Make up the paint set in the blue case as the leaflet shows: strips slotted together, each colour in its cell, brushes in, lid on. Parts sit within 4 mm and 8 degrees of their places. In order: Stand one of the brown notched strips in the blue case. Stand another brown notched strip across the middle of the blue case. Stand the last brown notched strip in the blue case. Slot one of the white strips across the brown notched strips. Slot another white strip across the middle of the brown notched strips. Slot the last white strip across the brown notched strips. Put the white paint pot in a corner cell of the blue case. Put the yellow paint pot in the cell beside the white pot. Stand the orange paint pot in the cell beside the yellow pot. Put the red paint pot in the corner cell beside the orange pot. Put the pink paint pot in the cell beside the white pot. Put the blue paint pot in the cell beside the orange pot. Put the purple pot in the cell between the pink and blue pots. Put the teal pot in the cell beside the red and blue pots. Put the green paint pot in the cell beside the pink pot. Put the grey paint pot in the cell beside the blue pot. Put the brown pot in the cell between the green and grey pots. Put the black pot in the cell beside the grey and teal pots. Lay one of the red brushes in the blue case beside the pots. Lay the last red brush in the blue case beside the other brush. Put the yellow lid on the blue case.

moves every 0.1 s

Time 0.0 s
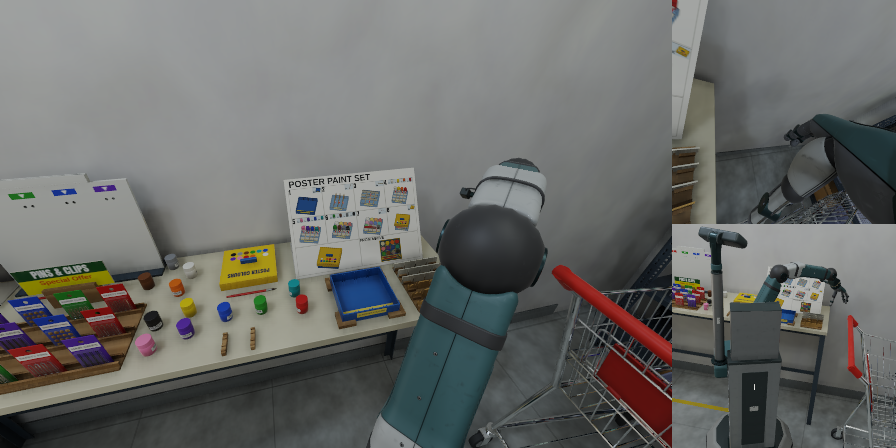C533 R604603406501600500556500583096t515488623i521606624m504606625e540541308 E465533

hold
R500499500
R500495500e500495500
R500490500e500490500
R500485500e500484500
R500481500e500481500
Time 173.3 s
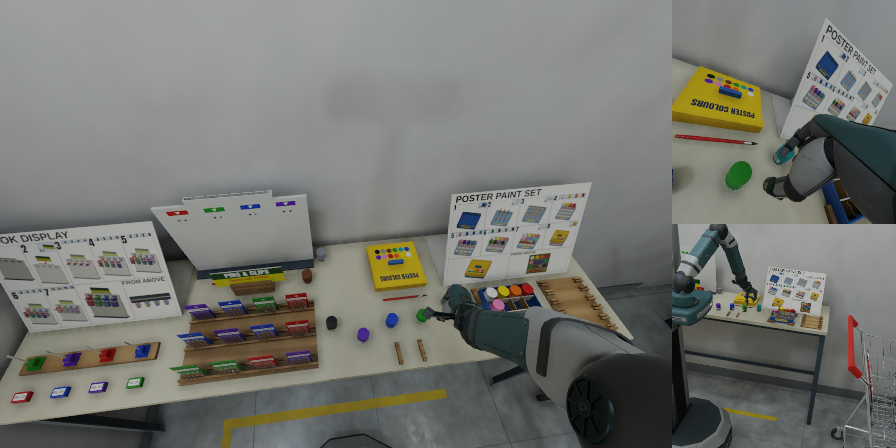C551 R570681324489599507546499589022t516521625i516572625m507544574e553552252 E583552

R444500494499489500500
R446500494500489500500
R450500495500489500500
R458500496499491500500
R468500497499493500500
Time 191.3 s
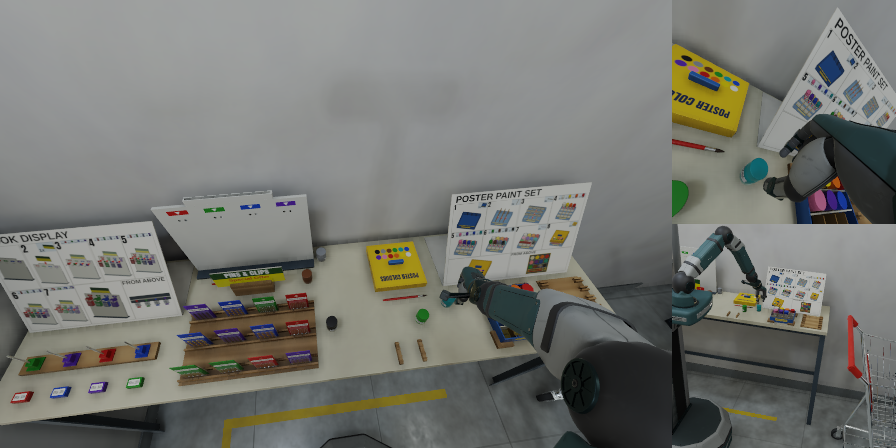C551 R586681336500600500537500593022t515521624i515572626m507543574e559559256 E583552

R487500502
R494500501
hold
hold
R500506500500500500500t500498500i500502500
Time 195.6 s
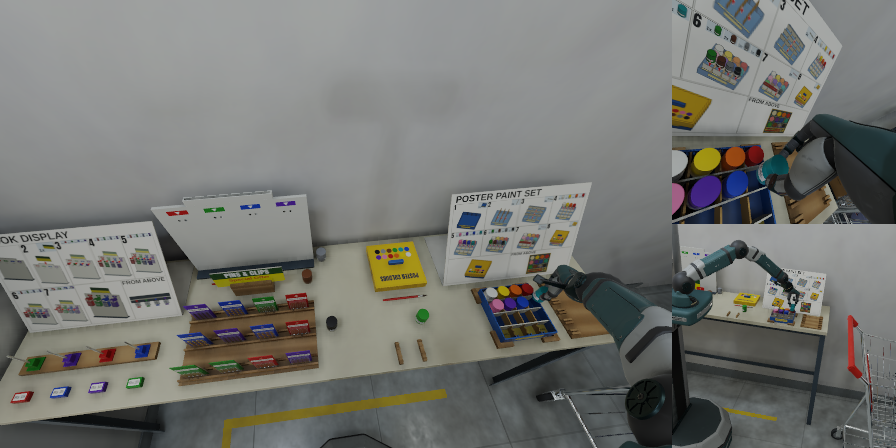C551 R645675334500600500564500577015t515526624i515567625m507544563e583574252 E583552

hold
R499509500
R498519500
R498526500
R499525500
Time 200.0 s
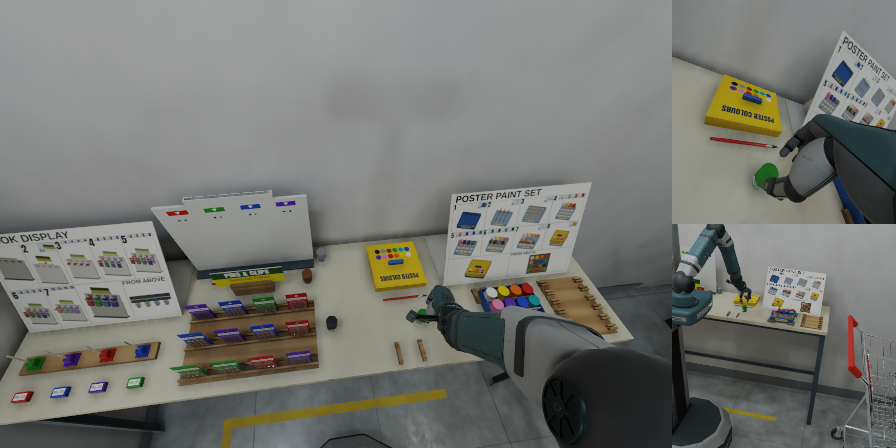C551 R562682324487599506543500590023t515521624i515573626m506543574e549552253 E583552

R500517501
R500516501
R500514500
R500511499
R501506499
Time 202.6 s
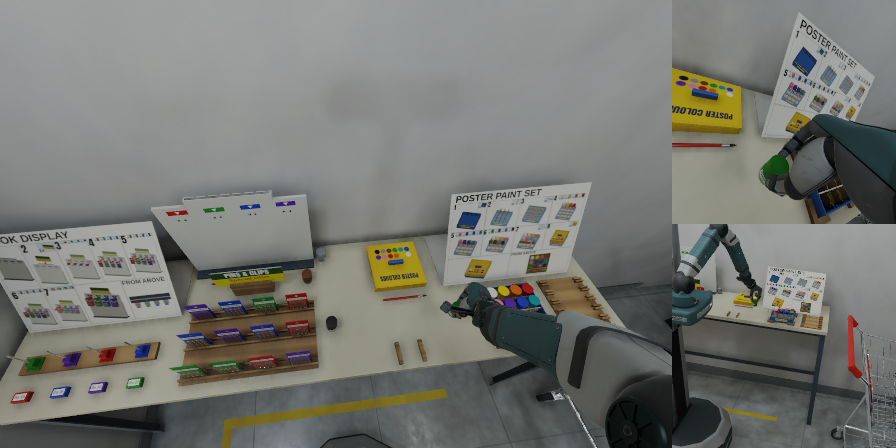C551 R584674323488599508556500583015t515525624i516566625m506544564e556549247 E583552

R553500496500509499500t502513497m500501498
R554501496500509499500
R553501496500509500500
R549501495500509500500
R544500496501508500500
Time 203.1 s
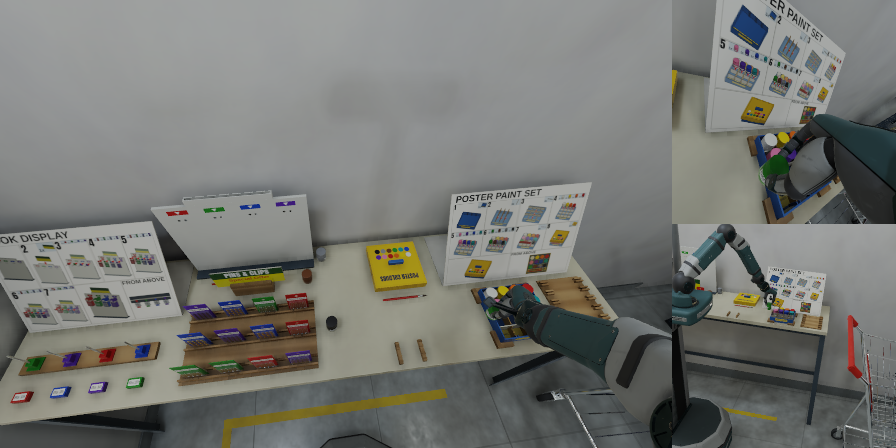C551 R609675321489599510569500573015t515525624i516566625m506545562e567554246 E583552

R534500496501506500500
R524500497500504500500
R513500498
hold
hold
hold
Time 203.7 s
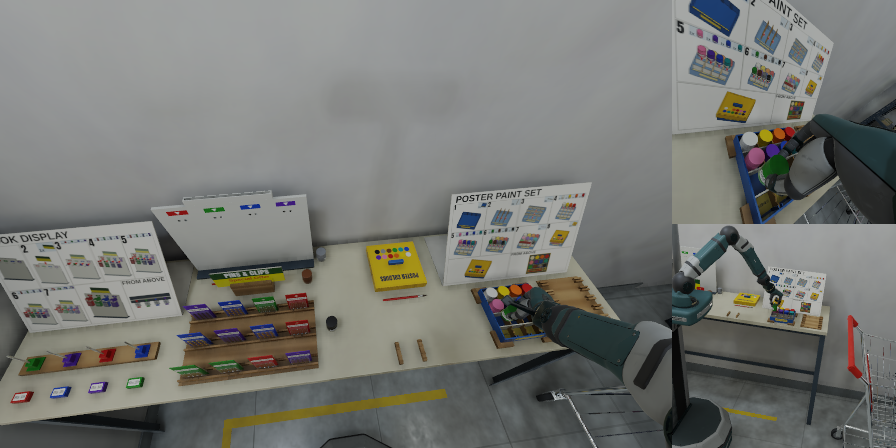C551 R618675320490599510572500569015t515525624i516566625m506545562e572556246 E583552

R500509500
R500518500
R499525500
R500526500
R500522500
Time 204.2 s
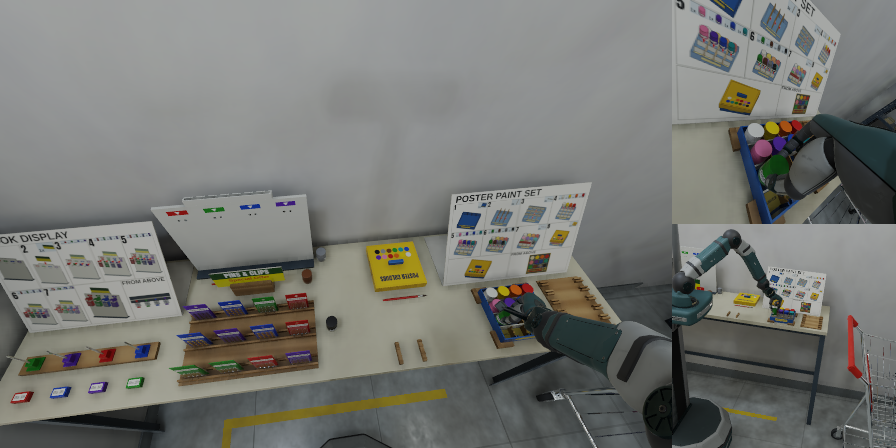C551 R618684320490599510572501569015t515525624i516566625m506545562e574562249 E583552

R500516500
R500509500
hold
hold
hold
Rt501507499i500494499
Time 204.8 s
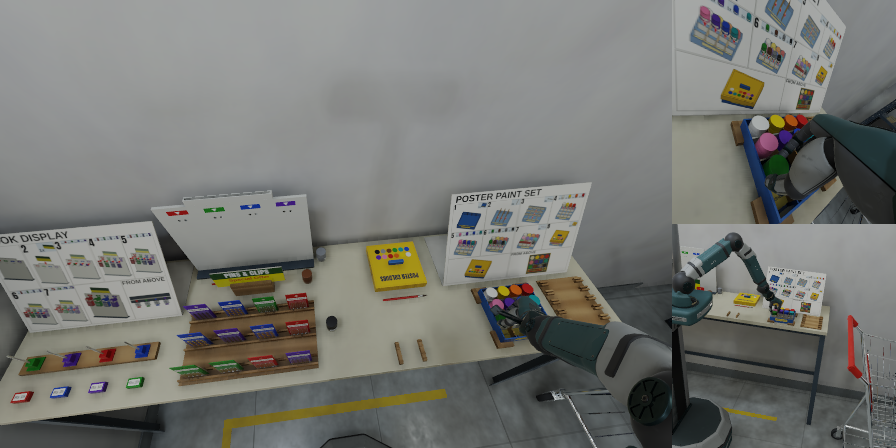C551 R618689321490599510572500569015t515525624i516566625m506545562e575565251 E583552

Rt499500500i500499500
Rt500498500i500502500
Rt500496500i501504500
hold
Ri500502500
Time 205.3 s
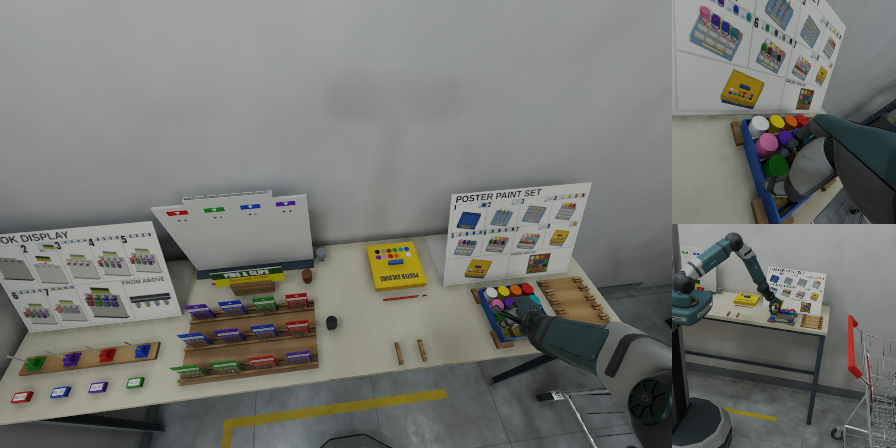C551 R618689321490599510572500569021t515521625i516571626m506545562e575565251 E583552

hold
hold
R499495500
R498485500
R489479504500498500500i500501500m500499504
R474480511501496500500m500498507
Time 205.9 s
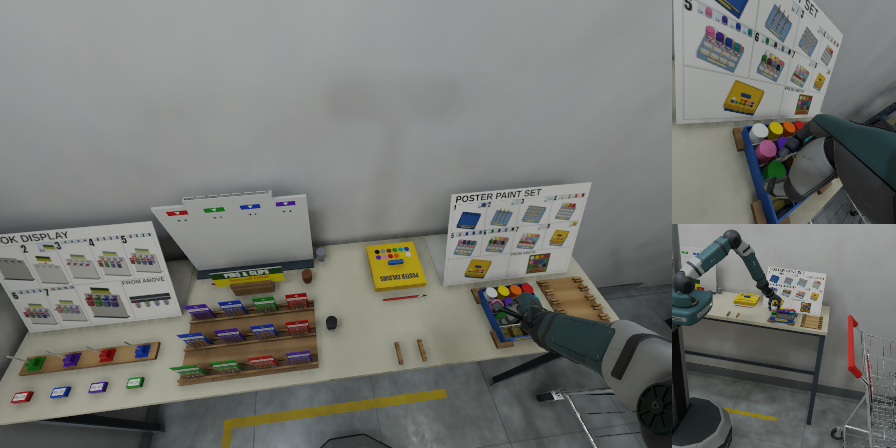C551 R615683322490599510571500570022t515521625i516571626m506544565e573561250 E583552

R459486518501493501500i499501500m500499509
R451494521501492501500t500501500
R448498522501492501500m500501504
R447500522501492502500m500500502
R447500523500491502500m500500502
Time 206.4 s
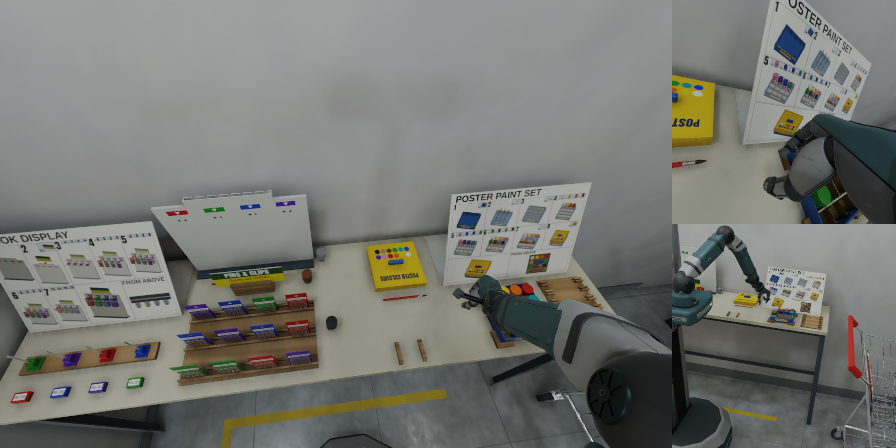C551 R590680333486598510560500580021t515522625i515572626m506543573e562558253 E583552

R446501523500491502500
R446500523501491502500
R446500523501492502500
R447499523501492501500
R446500522501491501500
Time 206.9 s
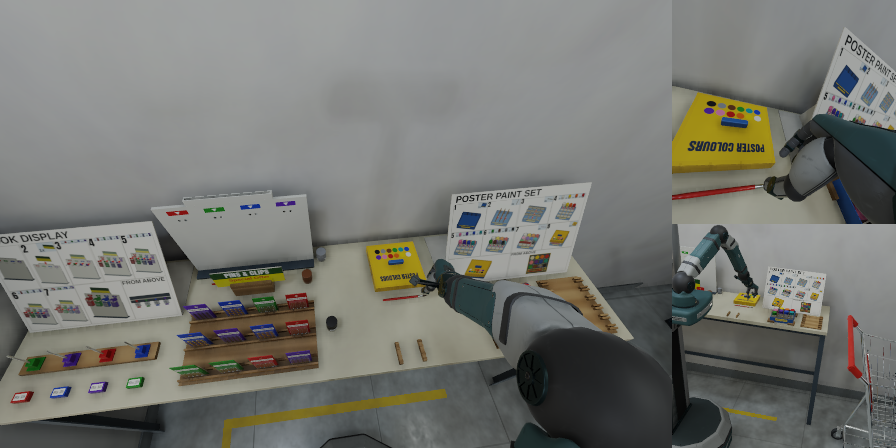C551 R563680344482598509547501588021t515522625i515572626m506543574e551560259 E583552

R446500522501491501500
R446500522501492501500
R446500523501492502500
R446500522500492501500
R446500522500492501500
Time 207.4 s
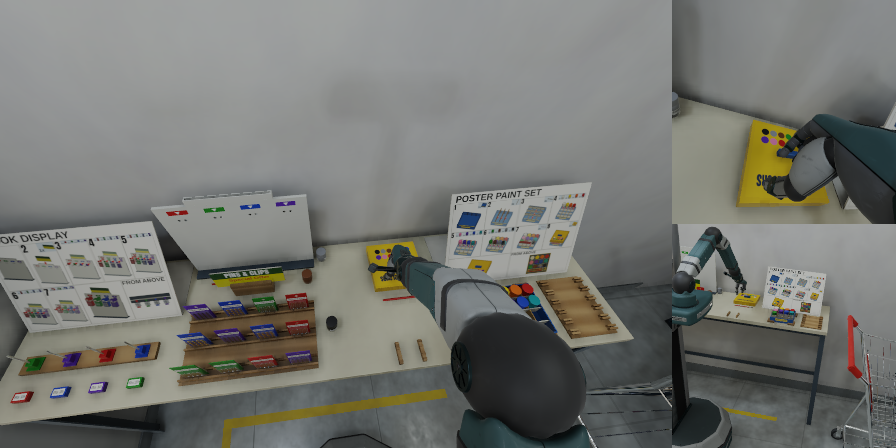C551 R536680356479598506533501594021t515522625i515572626m506543574e539564264 E583552

R446500522501492501500
R447500522501492501500
R447500522501492500500
R447499522501492500500
R446499521500492500500
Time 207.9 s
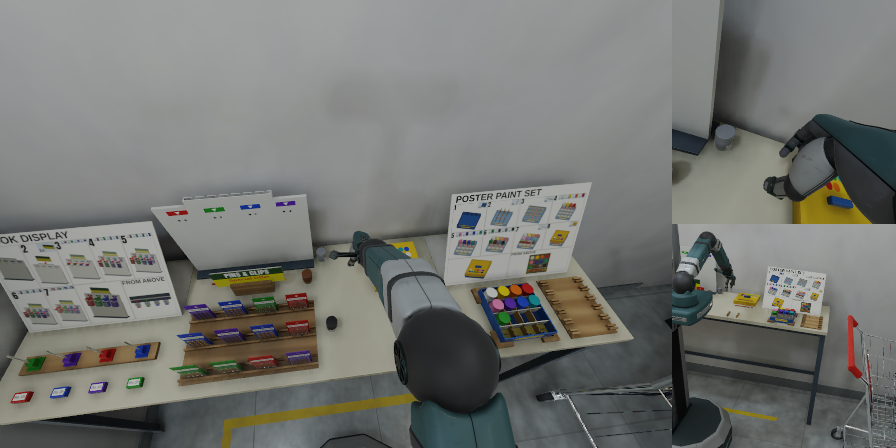C551 R510680368478597504519501598021t515522625i515572626m506543574e527573268 E583552

R448500521500492500500
R451500520501493500500
R460500516501494500500
R470499512501496500500
R481500507501497500500
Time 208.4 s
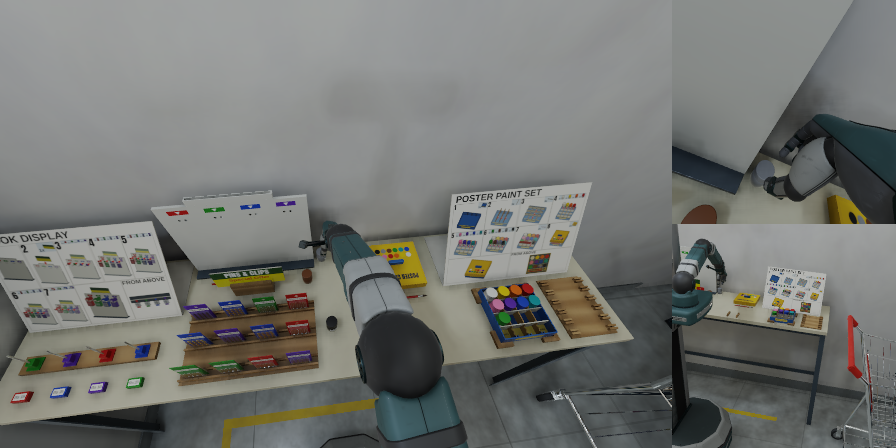C551 R489680376478598501508501600021t515522625i515572626m506543574e518584272 E583552

hold
hold
hold
R499506500t500498500i500502500
R499512501
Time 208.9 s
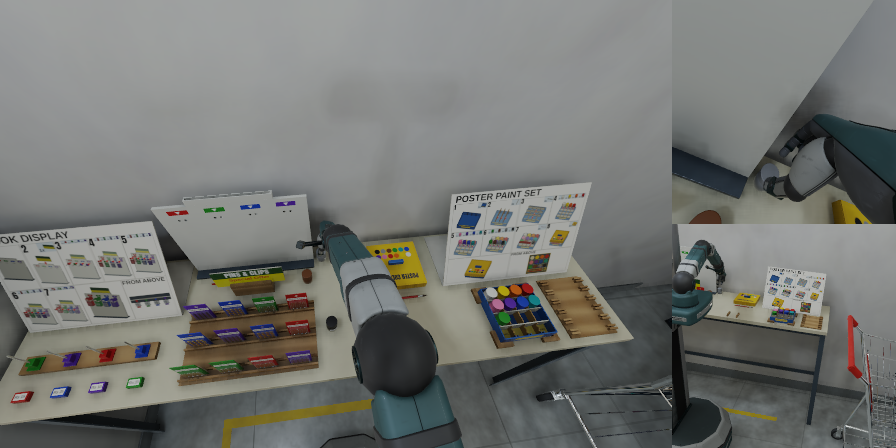C551 R488682377478598502508500600022t515521625i515573626m506543574e517586272 E583552

R500517501
R500516501t500499500
R501514500
R500511500
hold
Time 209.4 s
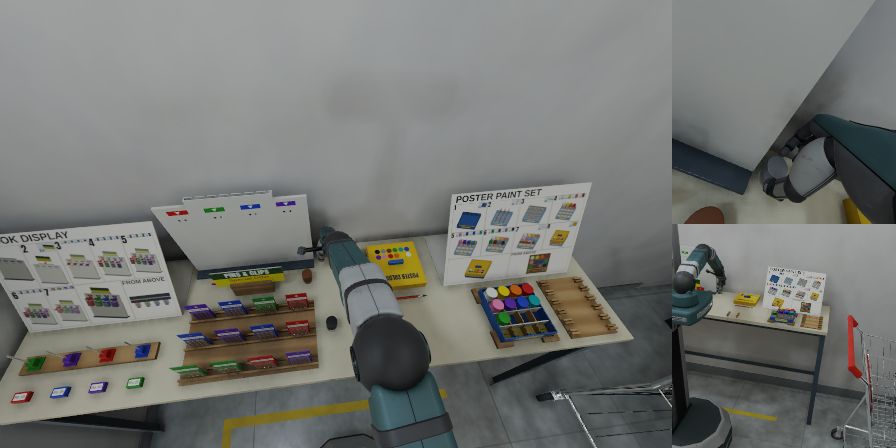C551 R488689377478598502508500600024t515520624i515574626m506543574e516592274 E583552

R500502499
hold
hold
Rt500506500i500494500
R500500500
Rt500505500i500494500
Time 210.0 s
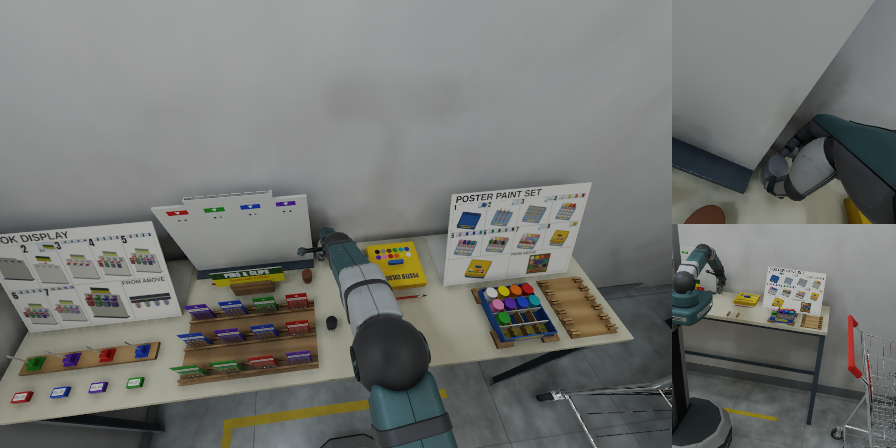C551 R488690377478598502508500600018t515524625i515570626m506543574e516592274 E583552

Rt500505500i500494500
Rt500502499i500496499
Rt500507498i501492498m500500498
Rt501512497i502488496m500500497
Rt501514497i502487497m500500497
R500498500m500500497
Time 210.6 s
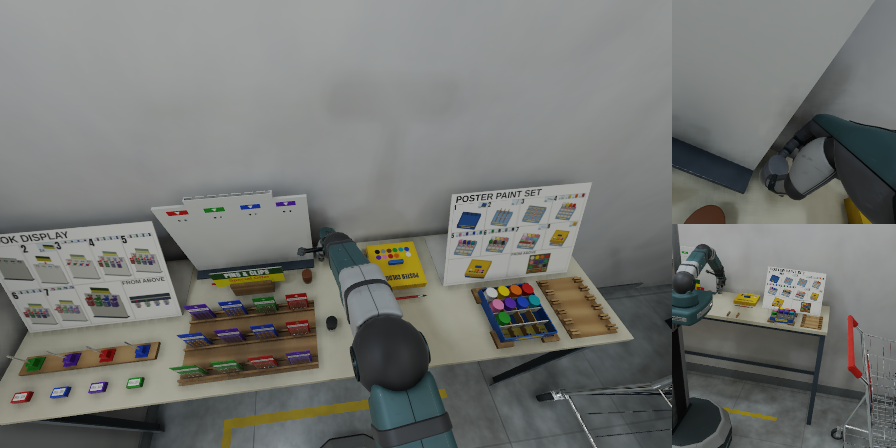C551 R488690377478598502508500600015t515525624i516567625m506543571e516592274 E583552

R500489500i501488497m500500497
R501478499m500500497
R506467497500501500500m500500497
R515462494500503501500
R531471489500506501500m500500497
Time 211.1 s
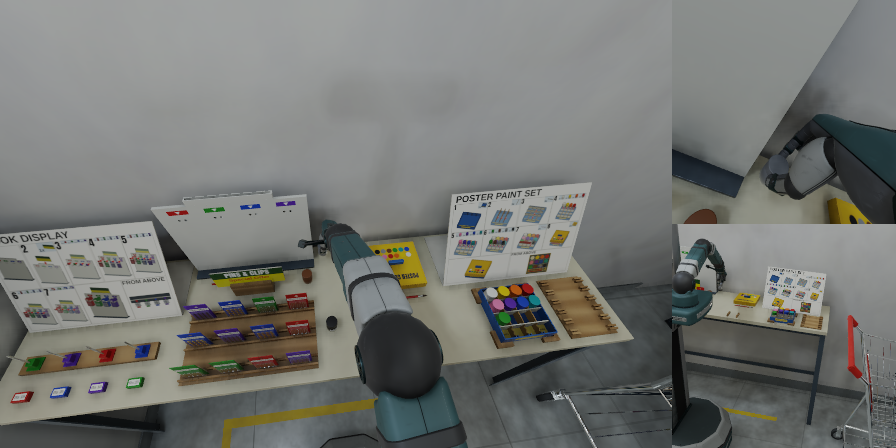C551 R491678376478597503509500600014t515526624i515567625m507543567e518582271 E583552

R545486484499508501500
R552496481499509501500
R554499481499509500500m500501498
R554500480499509500500
R555500480500509500500
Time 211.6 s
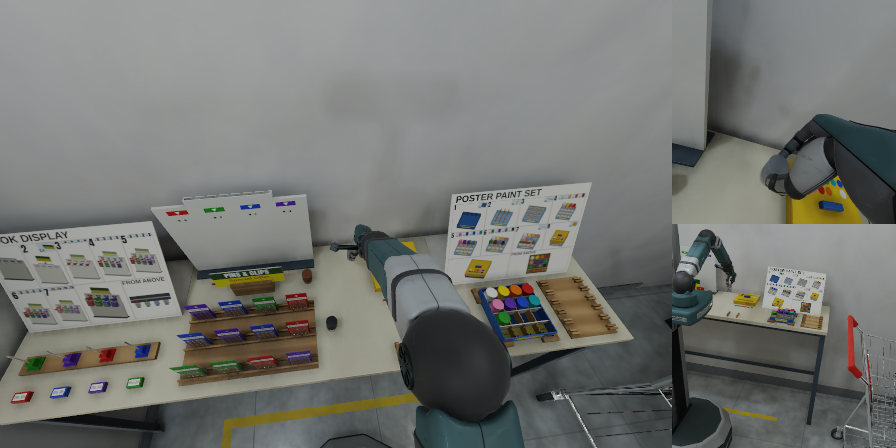C551 R516674367477597505524500597015t515526624i515567625m507544563e529569266 E583552

R555501480500509500500
R555501481499509500500
R555500481499509500500
R555500481500509500500
R555500480500509500500
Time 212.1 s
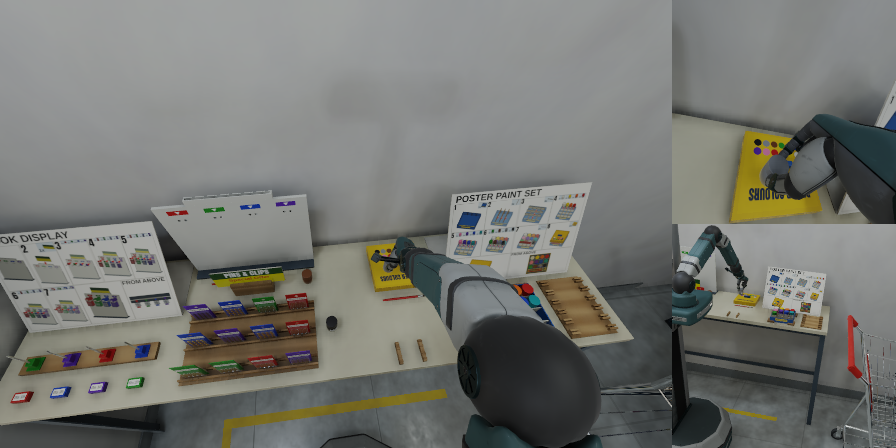C551 R543674357478597509540500592015t515526624i515567625m507544563e540562262 E583552

R555500480500509500500
R555500481500509500500
R555500480499509499500
R555500480499509499500
R556500480500510499500
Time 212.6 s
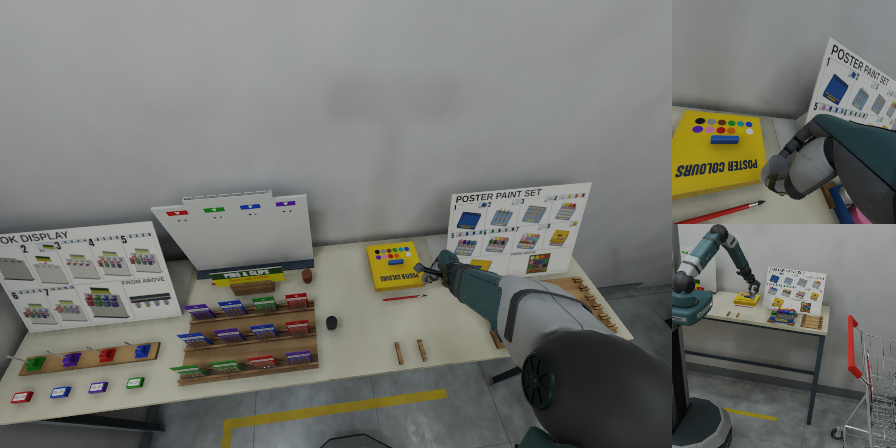C551 R570674347480597512555500584015t515526624i515567625m507544563e552558257 E583552

R555500480500510500500
R555500480500510499500
R555500480499509499500
R555501480499509499500
R556500480500510499500
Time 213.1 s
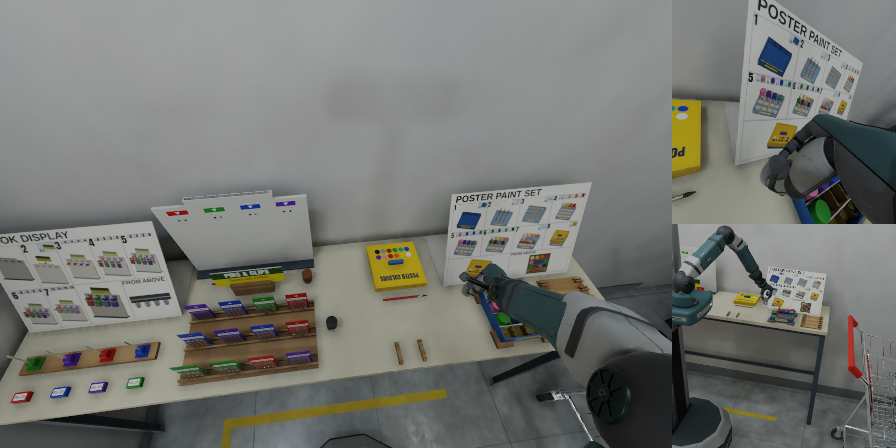C551 R598675337483597515568500573015t515526624i515567625m507544563e564558253 E583552

R555500479500510499500
R555500479500510500500
R554500480500509500500
R552500481500509500500
R548500482500508499500
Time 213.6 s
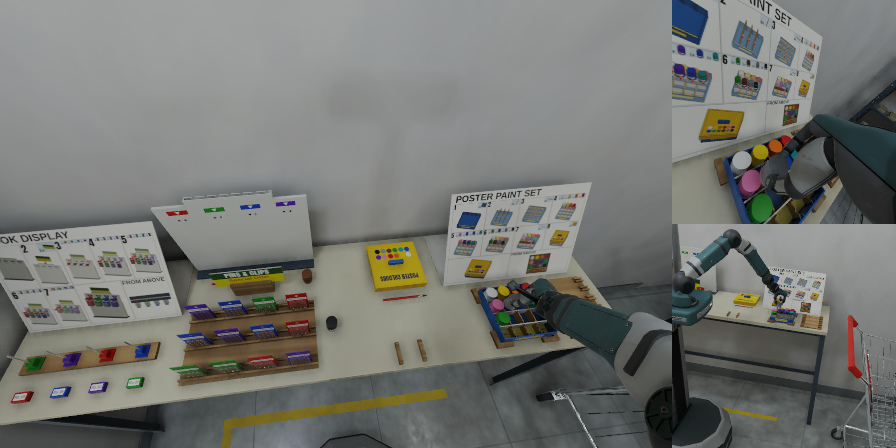C551 R625675327486597518580500560015t515526624i515567625m507544563e575561248 E583552

R537500485500506500500
R526499489500504500500
R514499494
R506500497500501499500
hold
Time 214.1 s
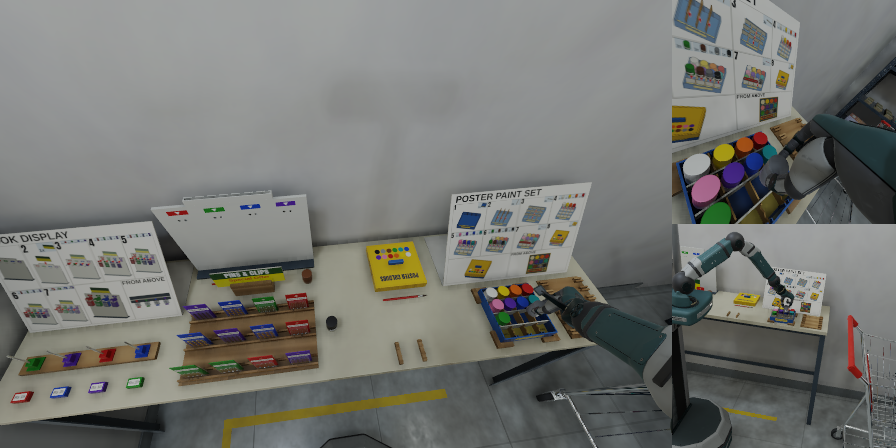C551 R637675323488598519584500555015t515526624i515567625m507544563e580563246 E583552

hold
R500509499
R500518498
R500525499
R499527499
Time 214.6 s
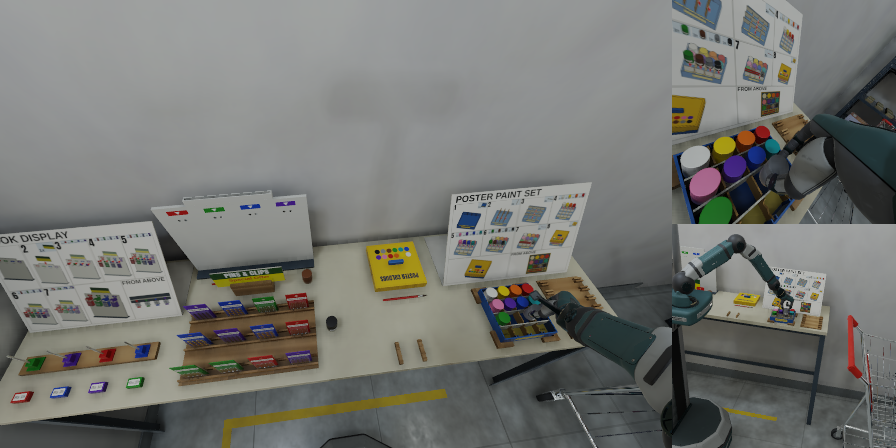C551 R637681322488598518584500555015t515526624i515567625m507544563e581567248 E583552

R499523500500500500500
R500517500
hold
R500503499
hold
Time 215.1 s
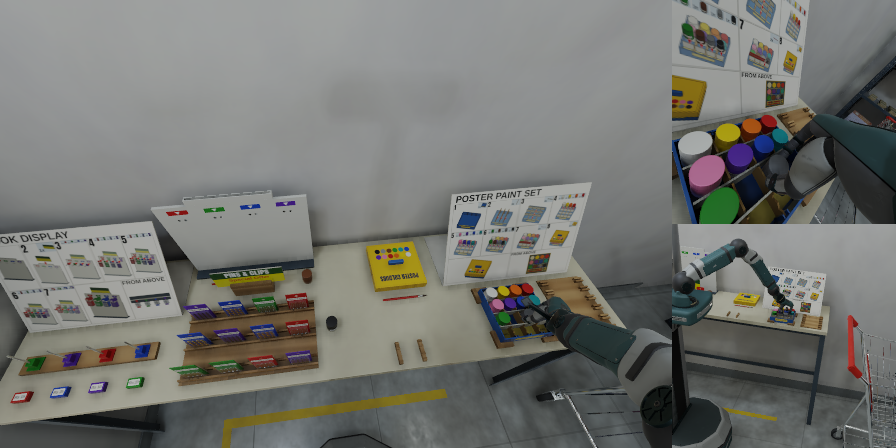C551 R637689322488598519584500555015t515526624i515567625m507544563e583572250 E583552

hold
Rt500510498i502490498
R500500500t500503499i501497499
Rt500499500i500501500
Rt500497500i499503500
Rt500496500i499504500
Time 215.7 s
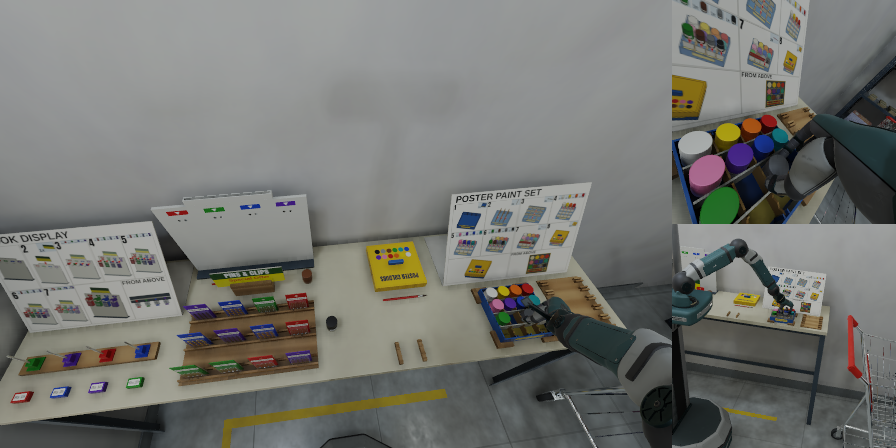C551 R637689322488598518584500555018t515524624i515569626m507544563e583572250 E583552

Ri500503500
Ri500502500m500499503
Rm500500506
R500498500m500499507
R499490500m500500506
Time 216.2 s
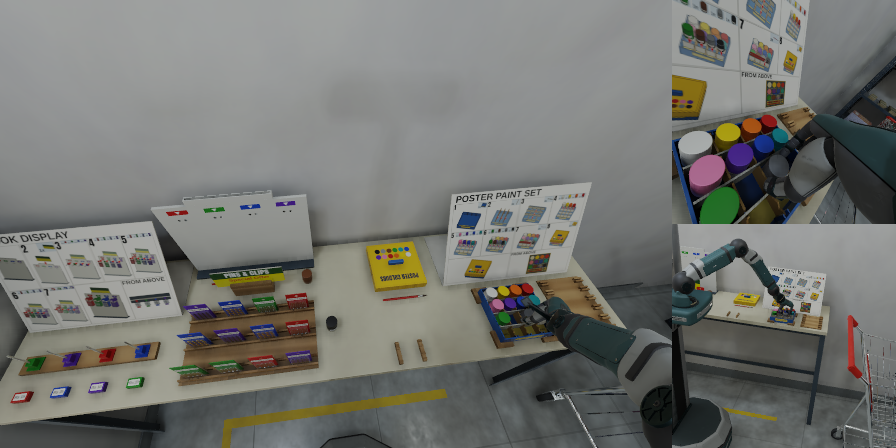C551 R637689322488598518584500555022t515521624i515572626m507544569e583571250 E583552

R495481501500499500500m500500502
R481479504499496499500m500500502
R464482508499492499500m500500502
R452490510498490499500
R447496512498488499500m499500502
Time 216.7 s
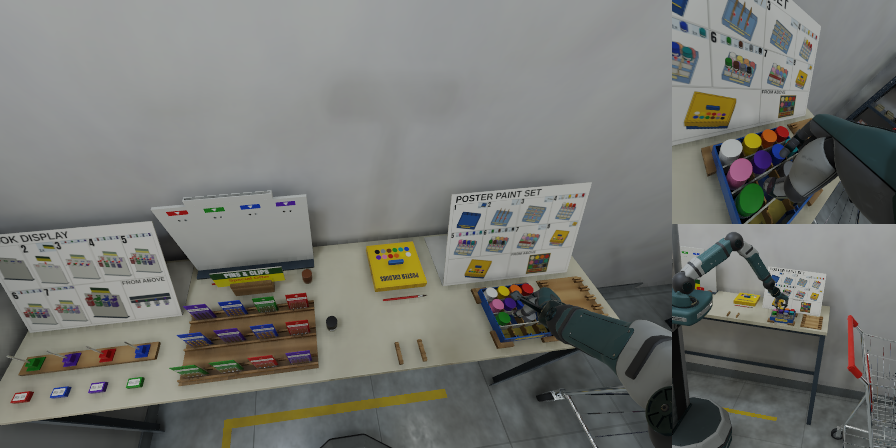C551 R624680325488598516578500562022t515521624i515572626m507543573e576563249 E583552

R445500512499488499500
R443500513499488499500
R443500513499488499500
R443500513499488499500
R443500513499488499500
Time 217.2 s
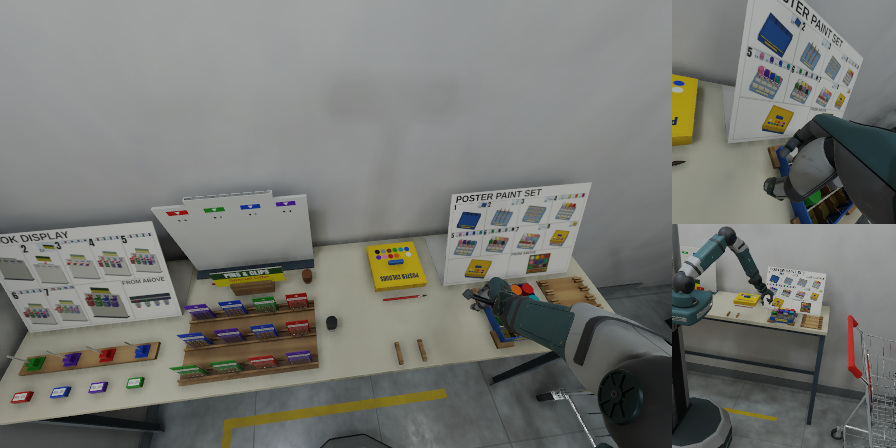C551 R596680331487599511563499578022t515521624i515572626m506543574e564559253 E583552

R443499513499488499500
R443500512499487499500
R443500512499487499500
R443500512499488499500
R442500513500488500500
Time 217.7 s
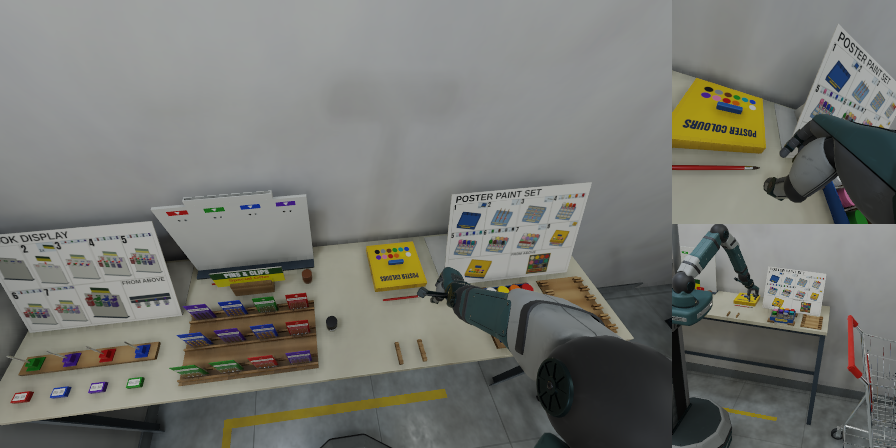C551 R568680337487599507544500590022t515521624i515572626m506543574e551557257 E583552

R443500512500488500500
R443500512500488499500
R443500512499488499500
R442500512499488499500
R442500512500488499500
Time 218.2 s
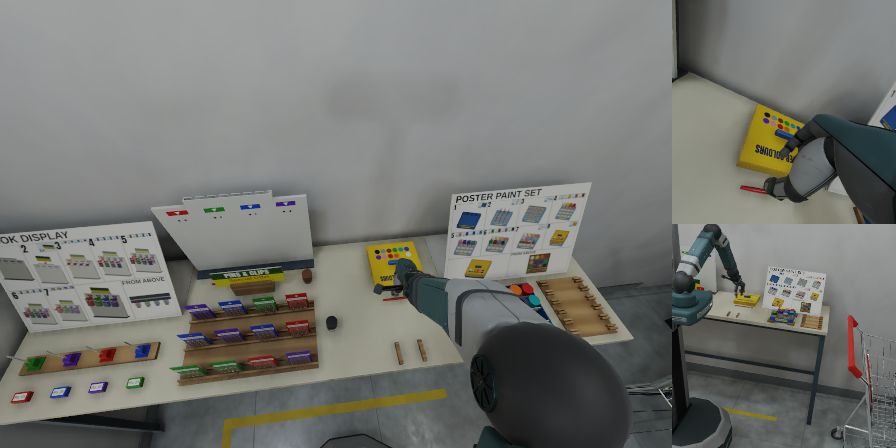C551 R540680344488599503524500597022t515521624i515572626m506543574e539559260 E583552

R442500511500488499500
R443499511500488499500
R443500511500488499500
R443500511500488498500
R443500512500488498500
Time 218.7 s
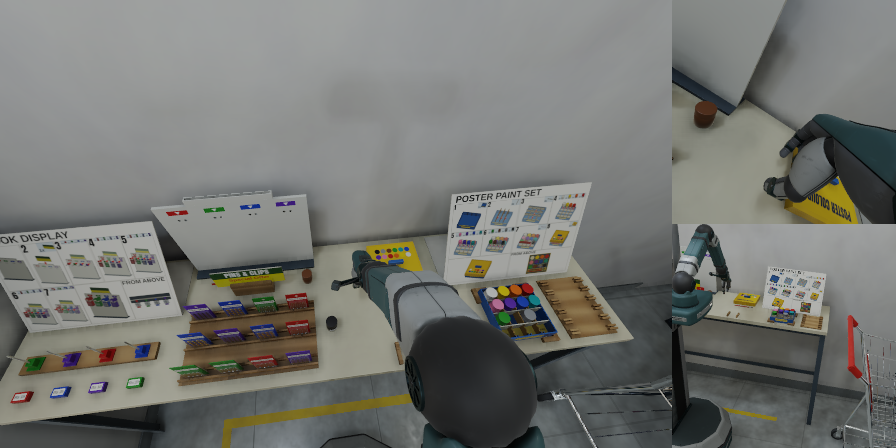C551 R511681350490600500502500600022t515521624i515572626m506543574e526563262 E583552

R443500511500488498500
R443499511501488498500
R446499510501489498500
R451500509501490498500
R462500506501492499500
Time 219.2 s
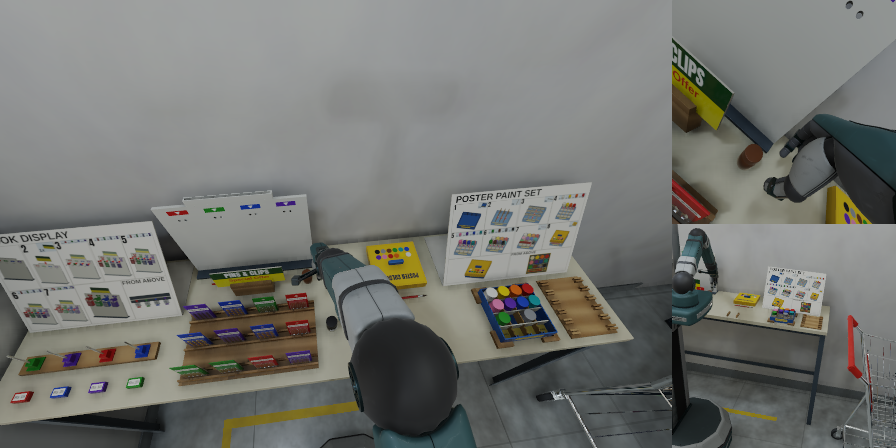C551 R484681356495600499481500598022t515521624i515572626m506543574e514570265 E583552

R474500504501495499500
R486499502500498500500
hold
hold
hold
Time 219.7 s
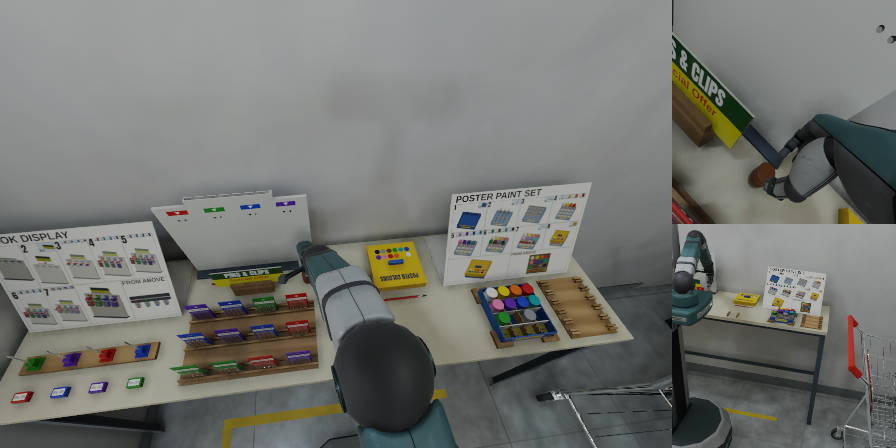C551 R477681357495600498477500597022t515521624i515572626m506543574e511572265 E583552

R500506500t500498500i500502500
R499512500
R500517500
R500517500
R500514500
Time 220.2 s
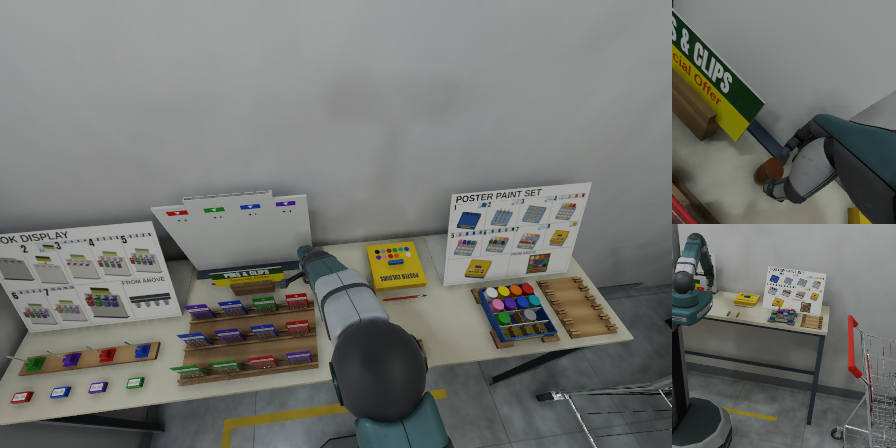C551 R477687357495600498477501597025t515519624i515574626m506543574e510576267 E583552

R500511499
R500506499
hold
hold
Rt500505500i500494500
hold
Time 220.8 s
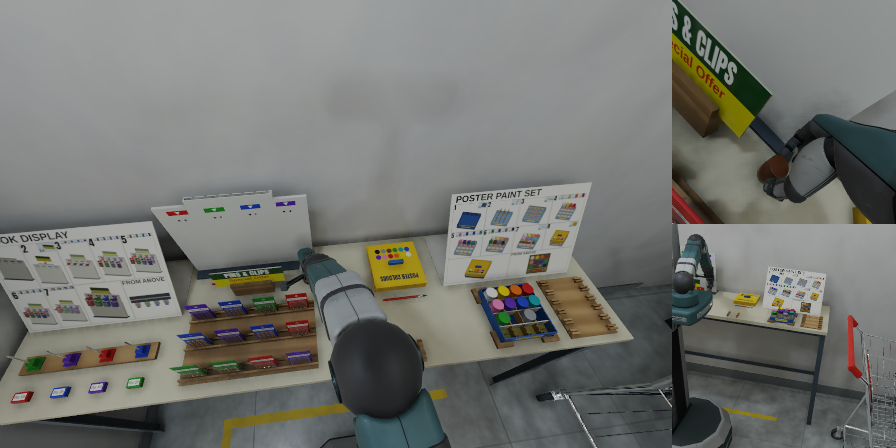C551 R477690357495600499477500597021t515521624i515572626m506543574e510578268 E583552

Rt500505500i500493500
Rt500504500i500494500
Rt500504500
Rt500503500i500495499
R500500500t501507498i501491497m500500498
Rt501512497i502486496m501500497
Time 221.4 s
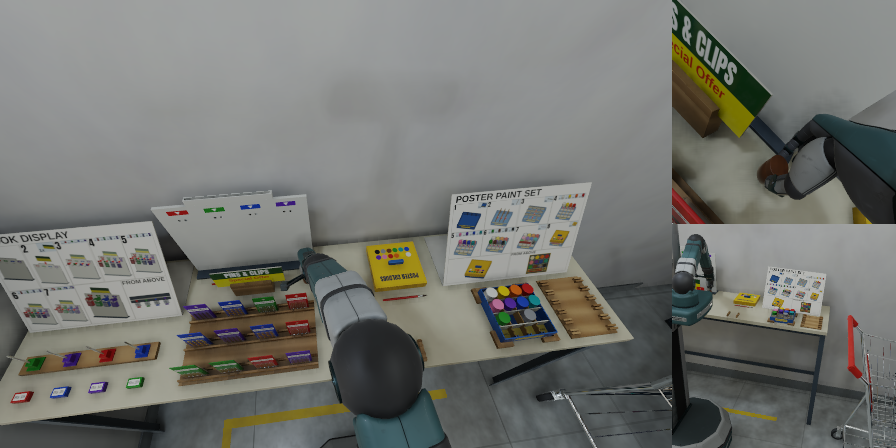C551 R477690357495600498477500597016t515524625i515567626m506543573e510578268 E583552

R500498500t501513496m501500497
R500490500t501514497i502487497m500500497
R501479499m500500497
R505467498m500500497
R513461497500502500500
